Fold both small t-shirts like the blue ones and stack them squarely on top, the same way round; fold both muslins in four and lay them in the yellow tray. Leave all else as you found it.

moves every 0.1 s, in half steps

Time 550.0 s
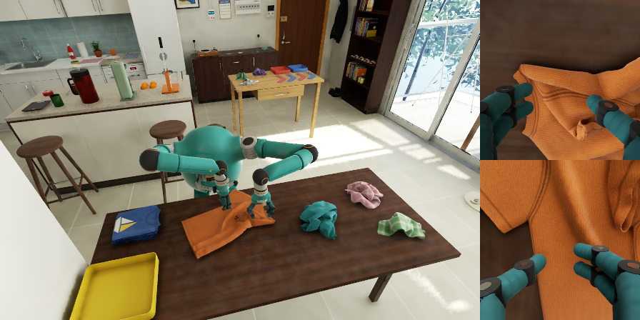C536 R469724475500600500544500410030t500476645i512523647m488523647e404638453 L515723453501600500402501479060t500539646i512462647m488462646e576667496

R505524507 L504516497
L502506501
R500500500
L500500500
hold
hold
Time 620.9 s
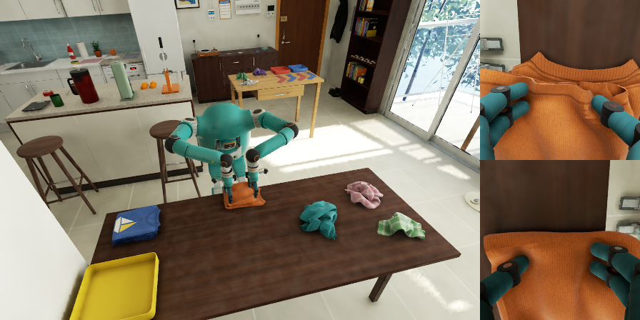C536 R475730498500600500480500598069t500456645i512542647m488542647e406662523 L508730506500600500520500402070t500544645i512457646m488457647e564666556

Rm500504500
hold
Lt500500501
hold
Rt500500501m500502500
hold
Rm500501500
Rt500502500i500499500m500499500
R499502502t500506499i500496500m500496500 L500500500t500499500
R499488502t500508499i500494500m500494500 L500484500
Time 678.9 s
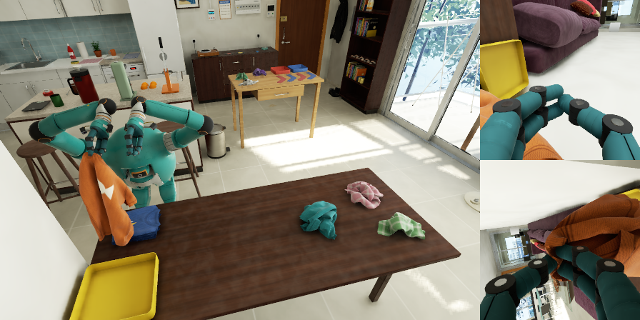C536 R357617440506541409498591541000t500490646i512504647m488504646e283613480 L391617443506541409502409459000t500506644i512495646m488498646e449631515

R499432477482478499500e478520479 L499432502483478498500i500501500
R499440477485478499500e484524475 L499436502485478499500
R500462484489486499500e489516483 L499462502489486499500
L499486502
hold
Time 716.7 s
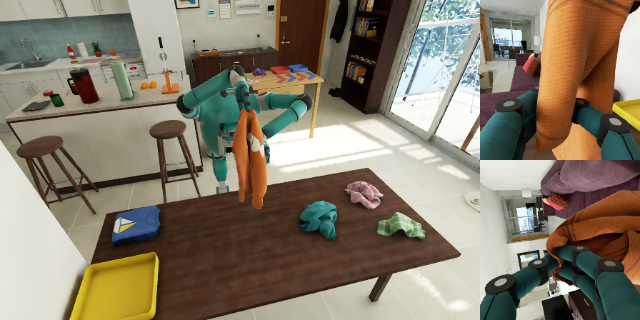C536 R504589459520531407494595531000t500490646i512504647m488504646e430609529 L513653464489500401401499511000t500508647i512495648m488495648e580627561

R474504502502500501500 L512484511515514522500
R470502501504500502500 L516480516518518526500
R470502501504500500500 L515482515518518526500
R470504501504500500500 L516482513517518528500
R468504501 L516482513517518528500
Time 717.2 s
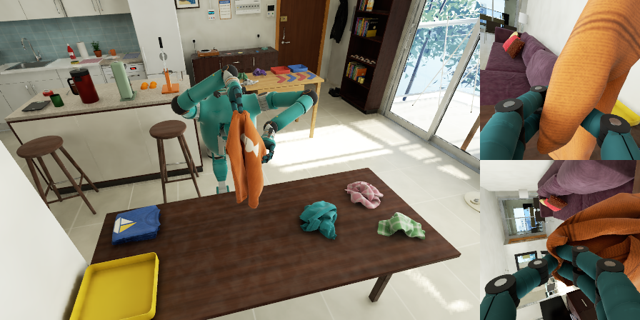C536 R496590460519534408494594533000t500490646i512504647m488504646e423610528 L517649467473510404406475524000t500508647i512495648m488495648e589625570

R470504500504500502500 L516482513517518528500
R470504500 L515482515518518526500
R470504501504500502500 L515482515520518527500
R470504501 L514480512517518528500
R468504501504500500500 L514482512517516528500
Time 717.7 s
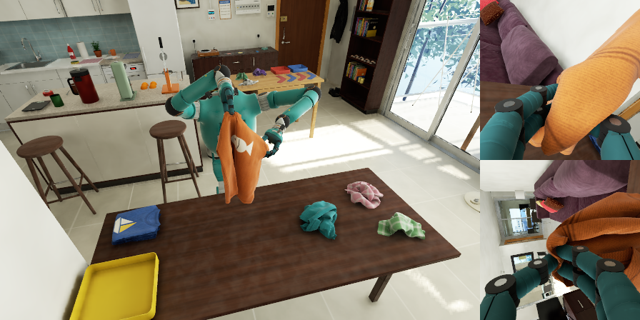C536 R488591460519536409492593535000t500490646i512504647m488504646e416611527 L520644471454516413421448532000t500508647i512495648m488495648e596623579

R470504500 L514484512518516526500
R469504499504500500500 L509482509520508527500
R470506501 L501482507522498526500
R470504501502500501500 L495484504523494524500
R469504499504500502500 L495484504524494522500
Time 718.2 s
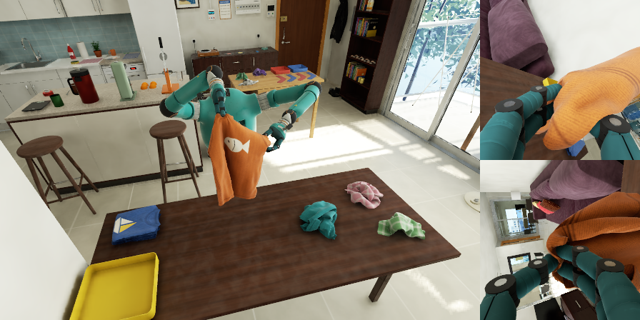C536 R479593460519539410492592538000t500490646i512504647m488504646e409612527 L521639474446520418438425523000t500508647i512495648m488495648e596617583

R469506499 L495484504526494523500
R470506500504500500500 L494482506526494523500
R470506500504500500500 L495484504524494522500
R470504500504500500500 L495484504523492524500
R470504500 L497484505523492524500
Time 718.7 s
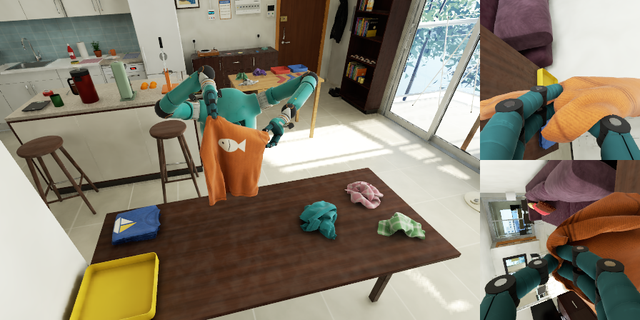C536 R471594460519542411491591541000t500490646i512504647m488504646e402614528 L520635475446526420456410501000t500508647i512495648m488495648e590605585

R470506500504500502500 L497484505523494524500
R469506499 L495482504525494525500
R469506499504500500500 L495484504526494523500
R469504499 L495482504524494522500
R470504500504500500500 L497484505523492524500e470468509
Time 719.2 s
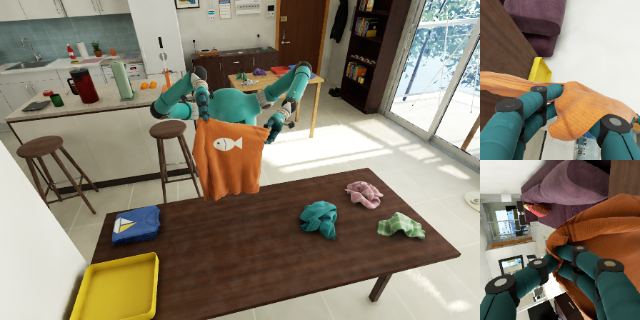C536 R463596459519545413491589544000t500490646i512504647m488504646e396615529 L519631476443531424477405478000t500508647i512495648m488495648e579591588

R470504500 L497484505523492524500e477476508
R472504501 L497486505522494521500e477478505
R481504501502500501500 L498490504515496515500
hold
hold
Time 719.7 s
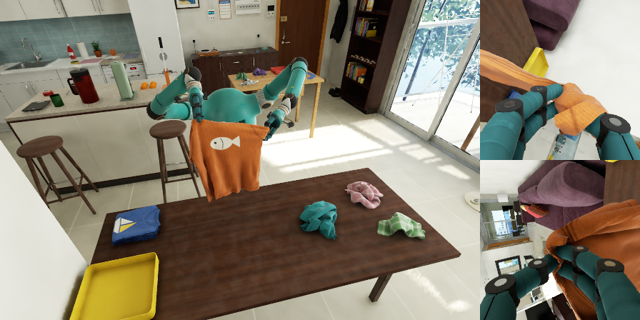C536 R458597460519547414490588546000t500490646i512504647m488504646e392616530 L518628478442534426493407463000t500508647i512495648m488495648e575587589

R501498498
hold
hold
hold
hold
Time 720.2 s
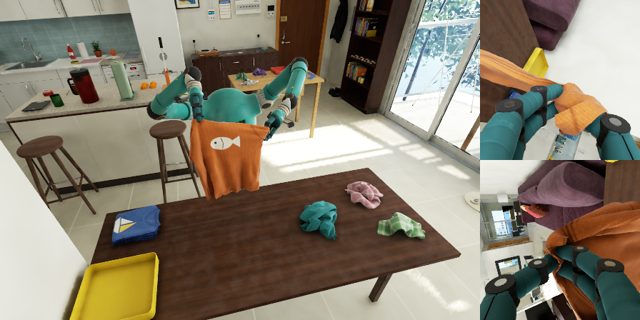C536 R458597459518547414490588546000t500490646i512504647m488504646e392616530 L518628477442534426493407463000t500508647i512495648m488495648e575587589

hold
hold
hold
hold
hold
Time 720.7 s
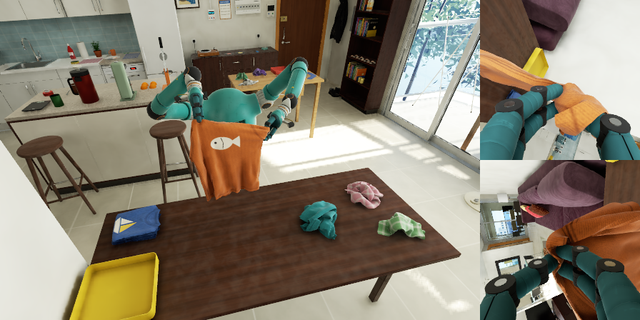C536 R458597459518547414490588546000t500490646i512504647m488504646e392616530 L518628477442534426493407463000t500508647i512495648m488495648e575587589

hold
hold
hold
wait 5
B499499500
B497495500
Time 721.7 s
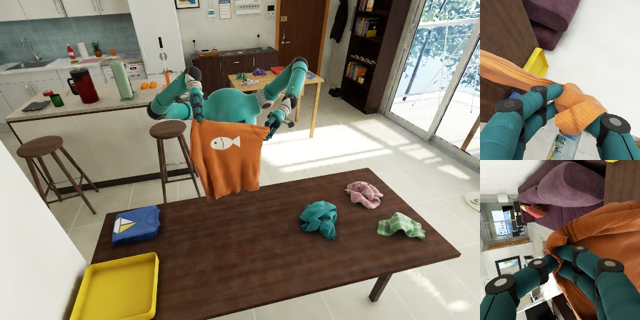C536 R458597459518547414490588546000t500490646i512504647m488504646e392616530 L518628477442534426493407463000t500508647i512495648m488495648e575587589

B494488500
B490481500
B486476500
B484472500
B482468499
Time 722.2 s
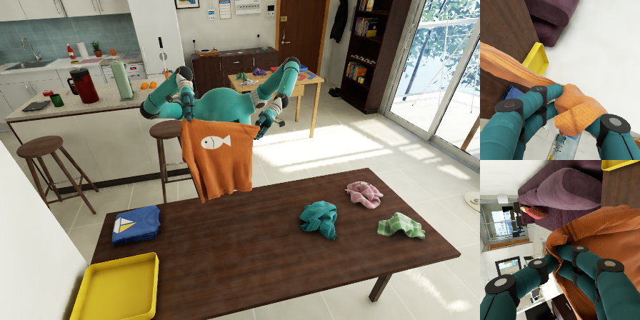C536 R446597463518547414490588546000t500490646i512504647m488504646e381616533 L507628481442534426493407463000t500508647i512495648m488495648e564587593

B481466499
R496500500 B480465500
B481466500
B482468500
B484471500
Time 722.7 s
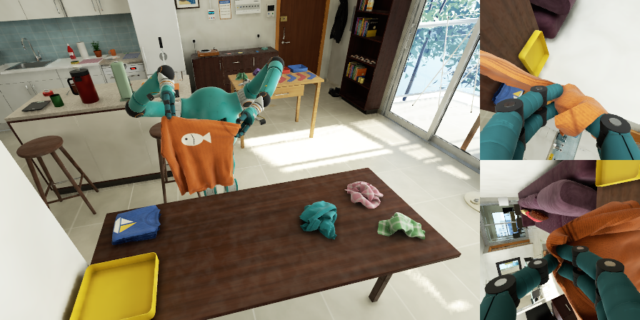C536 R426597470518547414490588546000t500490646i512504647m488504646e361616540 L486628487442534426493407463000t500508647i512495648m488495648e544587599

B486475500
B489480500
B492486500
B496492500
hold
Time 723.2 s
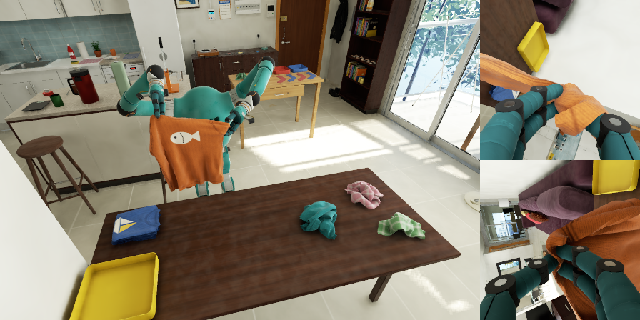C536 R415597473518547414490588546000t500490646i512504647m488504646e350616543 L476628491442534426493407463000t500508647i512495648m488495648e533587602

hold
hold
hold
hold
hold
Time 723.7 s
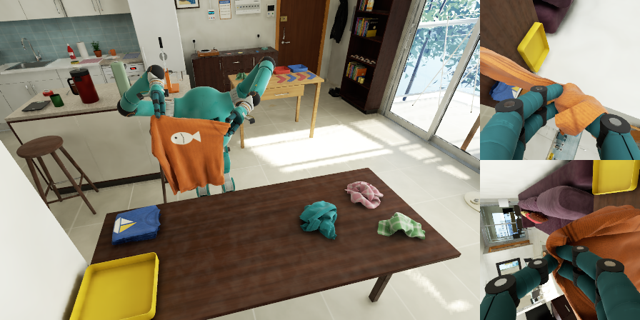C536 R415597473518547414490588546000t500490646i512504647m488504646e350616543 L476628490442534426493407463000t500508647i512495648m488495648e533587602

hold
hold
L500500500
hold
R500500500
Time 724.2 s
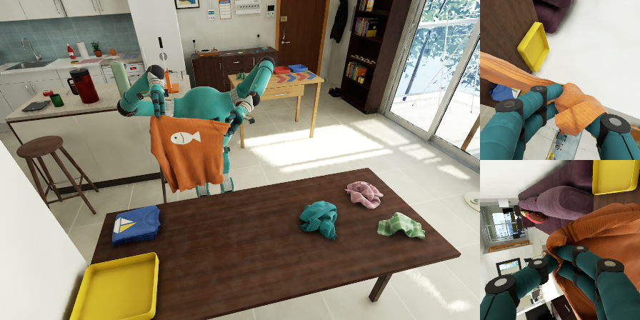C536 R415597473518547414490588546000t500490646i512504647m488504646e350616543 L476628490442534426493407463000t500508647i512495648m488495648e533587602

hold
hold
hold
hold
hold
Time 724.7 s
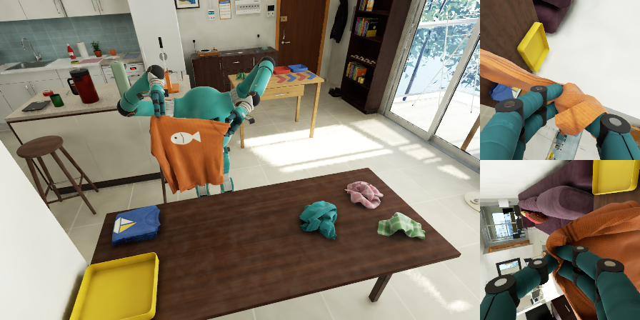C536 R415597473518547414490588546000t500490646i512504647m488504646e350616543 L476628490442534426493407463000t500508647i512495648m488495648e533587602

hold
hold
hold
hold
hold
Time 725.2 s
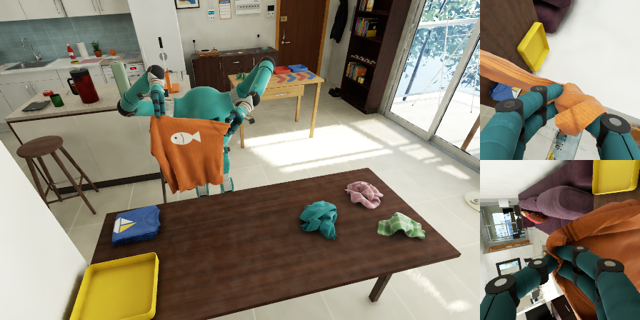C536 R416597473518547414490588546000t500490646i512504647m488504646e350616543 L476628490442534426493407463000t500508647i512495648m488495648e533587602

hold
hold
hold
hold
hold
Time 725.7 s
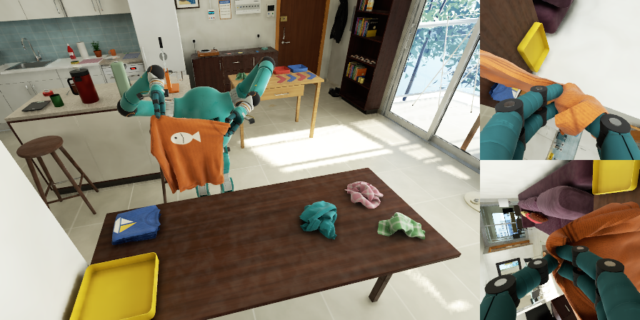C536 R416597473518547414490588546000t500490646i512504647m488504646e350616543 L476628490442534426493407463000t500508647i512495648m488495648e533587602

hold
hold
hold
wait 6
Le514512499
Le524520497
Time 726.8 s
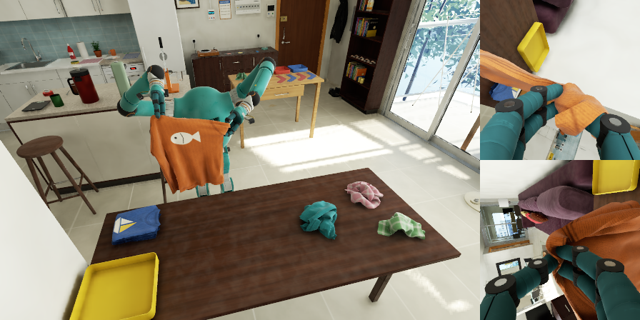C536 R415597473518547414490588546000t500490646i512504647m488504646e350616543 L476628490442534426493407463000t500508647i512495648m488495648e534588602

Le524520497
L502500501500500500500e522518498
Le519518499
Le517518498
Le514516499
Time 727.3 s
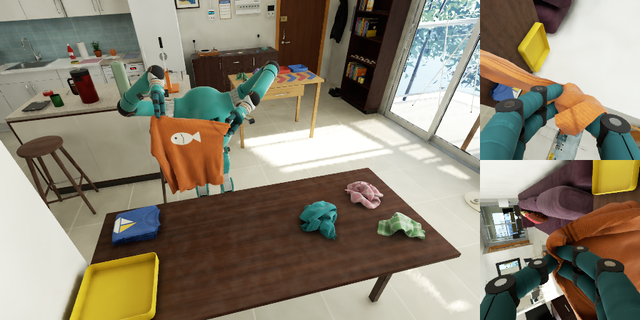C536 R415597473518547414490588546000t500490646i512504647m488504646e350616543 L476628490442534426493407463000t500508647i512495648m488495648e539593601

Le514514499
Le515516497
Le514514499
Le513516498
Le513516498
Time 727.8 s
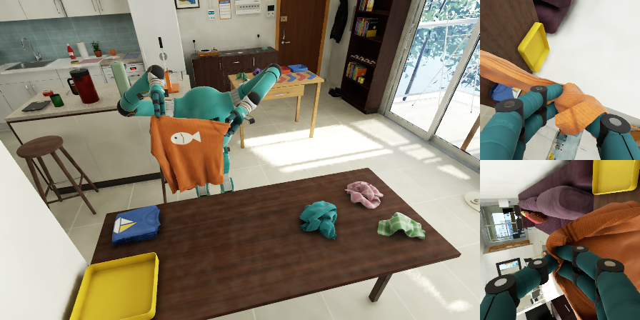C536 R416597473518547414490588546000t500490646i512504647m488504646e350616543 L476628490442533426493407463000t500508647i512495648m488495648e543597600

Le513516498
Le514518496
L502502501501500498500e515520497
Le514520496
Le514520496
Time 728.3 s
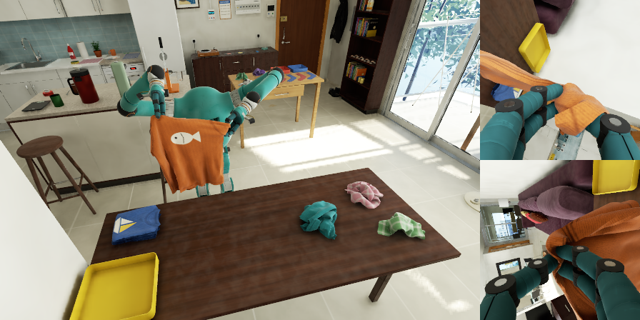C536 R416597473518547414490588546000t500490646i512504647m488504646e350616543 L476628490442534426493407463000t500508647i512495648m488495648e546602599

Le516524495
Le517528494
Le516532491
Le516534491
R499498502 L501500503502498501500e516532493
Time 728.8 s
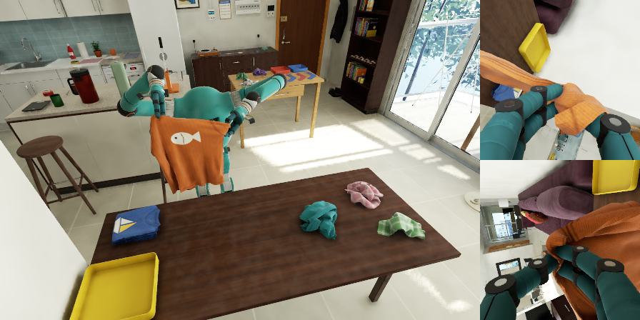C536 R416597473518547414490588546000t500490646i512504647m488504646e350616543 L476628490442534426493407463000t500508647i512495648m488495648e550609597

R504500514 L504502514510488499500e504502505
R509502525502500501500 L509504525517480494500e491466520
R509502533 L510500531521476491500
R511504534 L510502531523474492500
R510506531503500499500 L511504529524474493500
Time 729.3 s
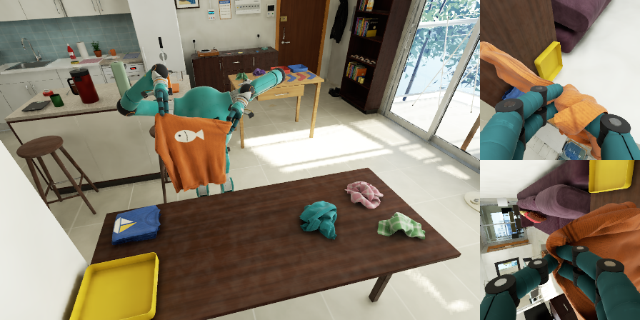C536 R418598480518548414490588547000t500490646i512504647m488504647e350615543 L478629497459549424496415447000t500508647i512495648m488495648e548603601

R511504529 L512504527524474493500
R510504531 L510504528524474493500e487482502
R509504533502502501500 L509504530523474492500e489492494
R510504531 L511504529523474492500e487492491
R513504530503500499500 L511504529523474492500e485492490
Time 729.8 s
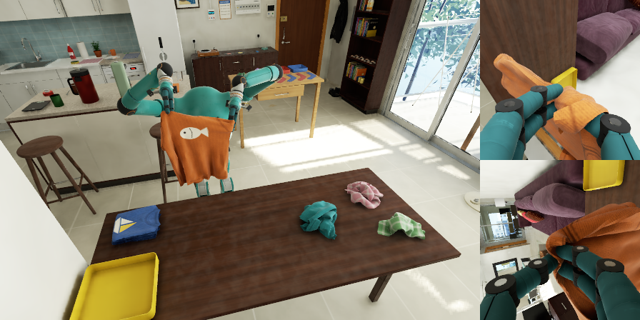C536 R421599488518549415490587548000t500490645i512504647m488504647e350614544 L482630505480567429506428431000t500508647i512495648m488495648e545598602

R510504531503500499500 L510502528523474492500e482490488
R510506531 L510506528524474490500e478488486
R509502533502500501500 L510502528523474492500e476488485
R511502534t500512495 L511504526524474493500e477490483
R510504531 L512506527524474493500e474490481
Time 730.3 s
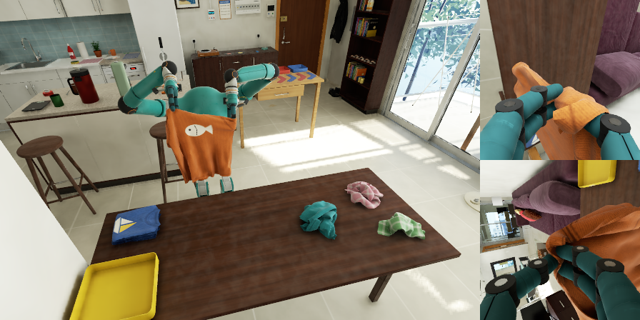C536 R424601497518550415489586549000t500490646i512504647m488504647e352613544 L485631512501582442519443420000t500508647i512495648m488495648e539595598

R510504531503502499500 L512506527523474492500
R510506531e503486506 L512506527524474490500
R510502531502500501500e497476514 L512504527524474490500e474498477
R509502530502500501500e498478512 L511506526524476493500
R509502530e499478513 L512508525524474493500
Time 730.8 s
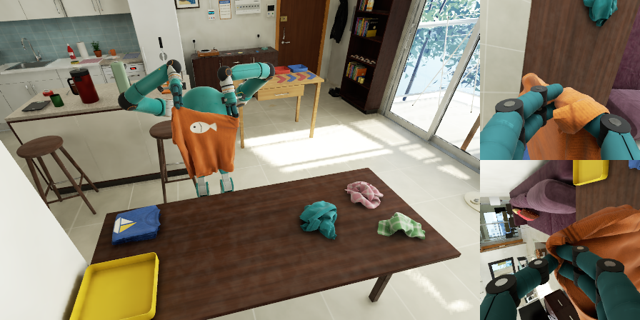C536 R428602505518552416489586551000t500491646i512504647m488505647e353609546 L488632520518591463535459416000t500508647i512495648m488495648e532593593

R510504531503500499500e499476515 L513508526523474492500
R509510530504500500500e500482512 L515514527522476494500
R512530525506502501500e500486509 L519536520513484501500
R515562515510502503500e499498502 L523568513505492507500
R518574510512500502500e502510492 L526582510500498512500
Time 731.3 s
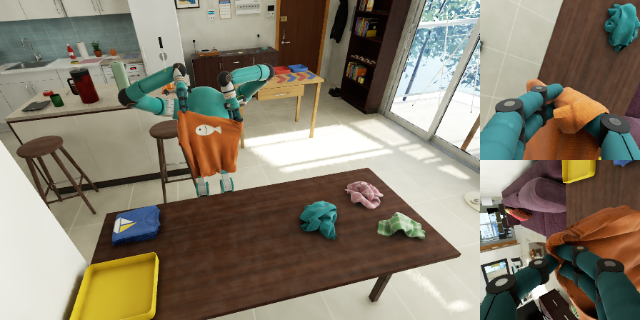C536 R431612511517557419488582555000t500491646i512504647m488505647e353605548 L492642526522595477547469417000t500508646i512495648m488495648e531594591

R518578508512500502500 L525584512500500512500
R518576510512500502500 L525584512499500513500
R516578509512502502500 L525586512498498512500
R518578510512502502500 L525584512498498512500
R518578510512500502500 L525584514499498513500
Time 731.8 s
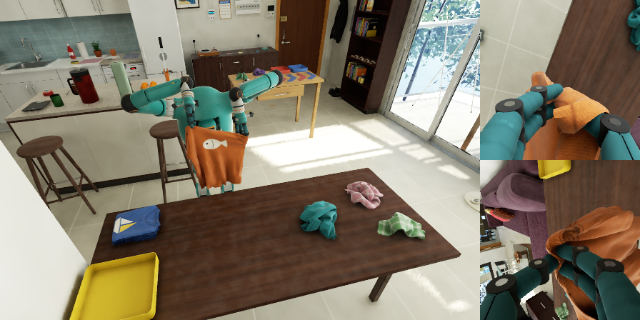C536 R437633514516566426486575564000t500491646i512504647m488505647e356611543 L497663529512596475550473418000t500508646i512495648m488495648e544603595

R516578509512500502500 L525584512499500513500
R513572509512502502500 L524578511498500512500
R508546507508502502500 L516550509
hold
L502506501
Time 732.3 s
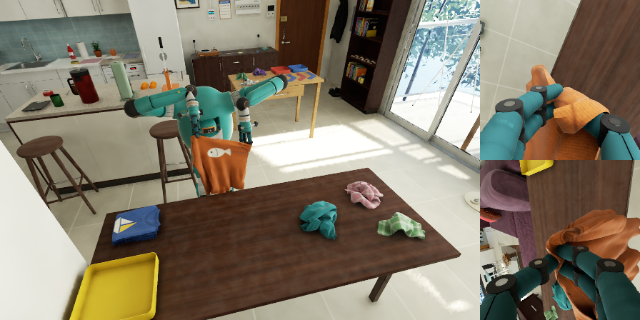C536 R440645516515571431486571569000t500491646i512504647m488505647e360617540 L501676531505596474552475418000t500508646i512495648m488495648e551610598

L502506501
hold
R498500499 L504506500
R497510496e500514496 L503516499502500501500e507522495
R498528495502500501500e504540484 L503532499504500502500e518558485
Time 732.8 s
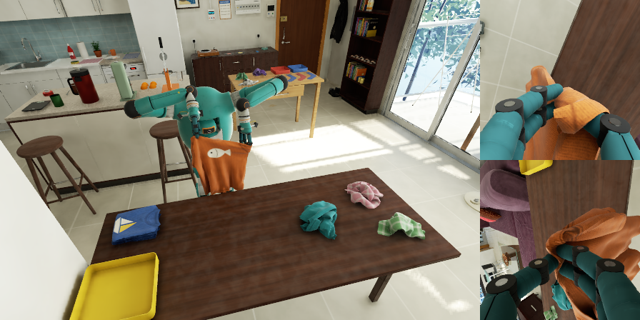C536 R440647516515571431485571569000t500491646i512504647m488505647e360618539 L501678531505597475552476418000t500508646i512495648m488495648e552612597

R498546495e508562477 L503550499e523586479
R497550496502502501500e510572474 L505556498502498501500e523596479
R497544501e510566478 L504550500e519588483
R497536501e510556482 L503538499e514576487
R496536503e509556484 L501540503e512576486
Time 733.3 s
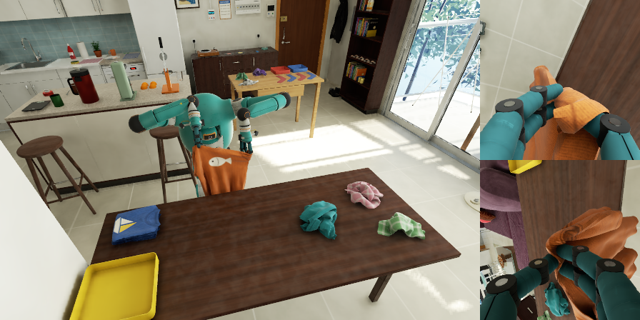C536 R440660515514572432485570570000t500491646i512504647m488505647e363635533 L501691531504597476552477418000t500508646i512495648m488495648e557635592

R497534501e508552486 L502540501e511572488
R497532501e507550488 L504538500498500499500e509568489
R496532500e506548489 L504536500e508566490
R497534501497500501500e506552489 L504540502e507572488
R497534501e509552489 L502538501e506578485
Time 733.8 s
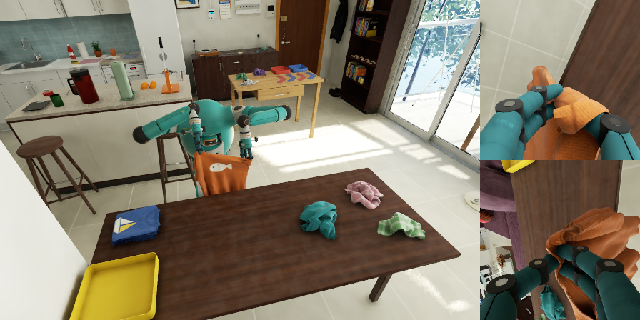C536 R440670515515571431485570570000t500491646i512504647m488505647e365649530 L501701531504597475552477418000t500508646i512495648m488495648e559653588

R497528501e510548490 L503530499e504576484
R496512503e508530493 L503516499498500499500e502558488
Re504510497 Le500532491
R497494501498502499500
hold
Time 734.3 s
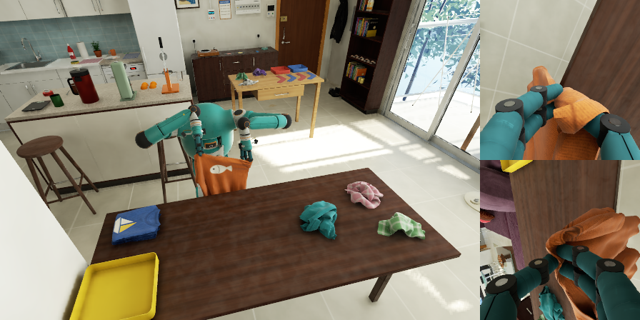C536 R440672516515571431486571569000t500491646i512504647m488505647e367656528 L501703531505597474552476418000t500508646i512495648m488495648e559666585

hold
hold
hold
R496500500
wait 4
R500526484504500502500e485498503 L504524497500498509500
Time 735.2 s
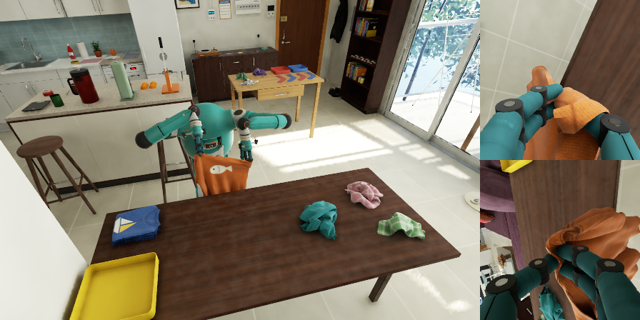C536 R440672516515571431486571569000t500491646i512504647m488505647e367656528 L501703531505597474552476418000t500508646i512495648m488495648e559666585

R501552469508500502500e474496506 L506546494499498515500
R502562462511502504500e475498504 L508556493498498520500
R501562462512502502500e478494506 L508556493498498520500
R501564462511500501500e486510501 L508556493498498520500
R501564462510500503500e491524495 L507554492498498520500
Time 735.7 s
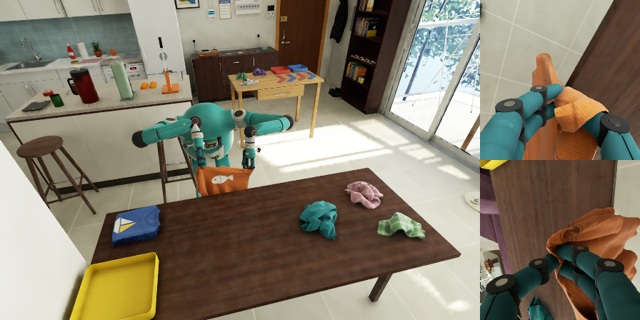C536 R441688507513577438484564575000t500491646i512504647m488505647e362656529 L502716529490596473556483419000t500508646i512495648m488495648e564672592

R504560455510500503500 L508540486499498515500
R506552448510502503500 L512522479497498510500
R505550446510502503500 L511514476498500508500
R506550444508500502500 L509514475498500508500
R508550445508500502500 L509514475498500508500
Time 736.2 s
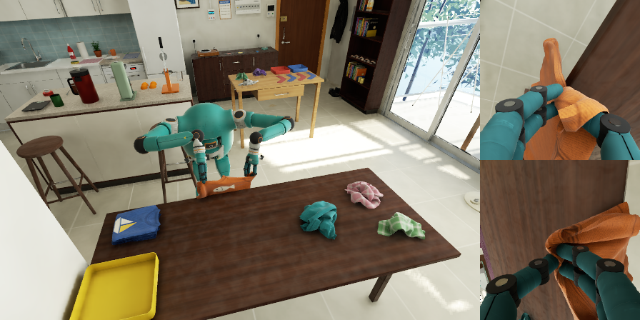C536 R444702495511583445483556581000t500491646i512504647m488505647e364664527 L503723524480594472558488419000t500508646i512495648m488495648e566676595

R508552445508500502500e514542492 L510512474498498508500
R506550444508500502500e516538493 L509512475498498508500
R506552444508502502500 L509512475498500508500
R508552445508502502500 L509512475496500507500
R506548448508500502500 L509510475496500507500
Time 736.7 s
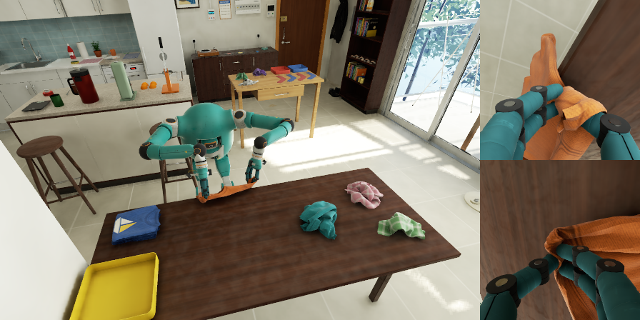C536 R447715481510587452482549585000t500491646i512504647m488505647e369673525 L505726517474592470559491420000t500508647i512495648m488495648e565678594

R500530466506500501500 L508508486
R497512485
hold
hold
L503500499
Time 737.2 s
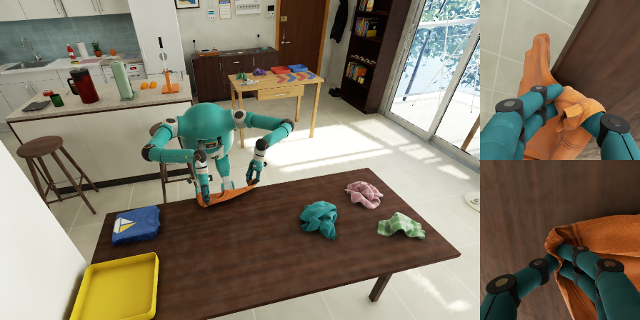C536 R448719477510588454482547587000t500491646i512504647m488505647e371675525 L505727515472591470559491420000t500508647i512495648m488495648e565679594

hold
B505500500
B516500500
B530500501
B543500501
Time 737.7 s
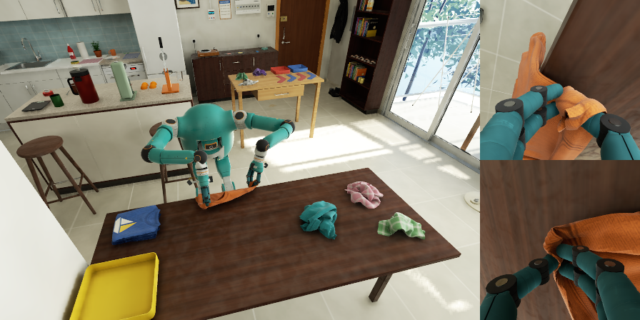C536 R449718471510588454482547586000t500491646i512504647m488505647e372675518 L506726510472591470559491420000t500508647i512495648m488495648e567679587

B553500501
B559500501
B562499501
B562499501
B559500501
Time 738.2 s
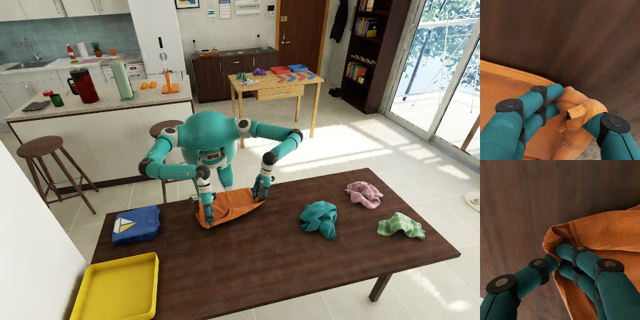C536 R456719440510588454481547586000t500491646i512504647m488505647e379675487 L513727478472591470559491420000t500508647i512495648m488495648e573679557

B552500501
B543500501
B533500501
B520500500
hold
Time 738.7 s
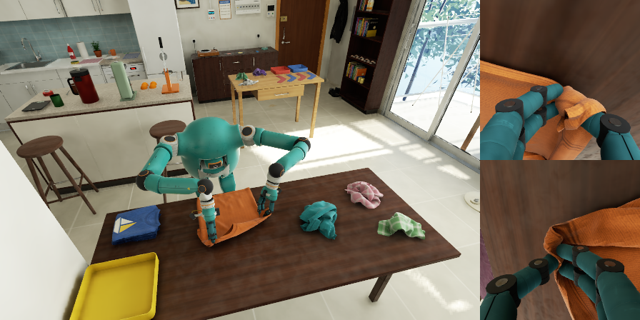C536 R461719418510589455481546587000t500491646i512504647m488505647e384675466 L518727457472591470560492420000t500508647i512495648m488495648e578679537

hold
R500496504500500500500 L500496504500500500500 B500500500
R500500500 L500500500
hold
hold
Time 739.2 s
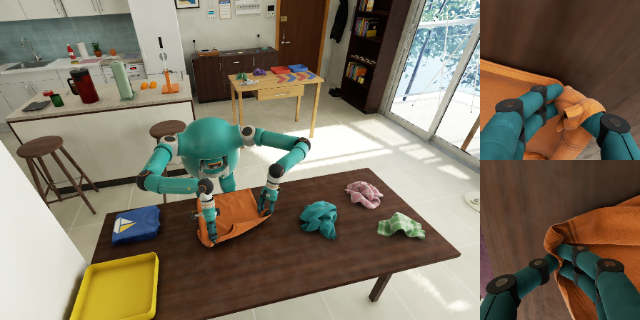C536 R462719419511589455481546587000t500491646i512504647m488505647e384675466 L518727457472591471559492420000t500508647i512495648m488495648e578679536

hold
R498510478 L507500483497500501500
R501522457499502502500 L510504465498500504500
R501528448 L511504458497500505500
R503528449 L512502461497500505500
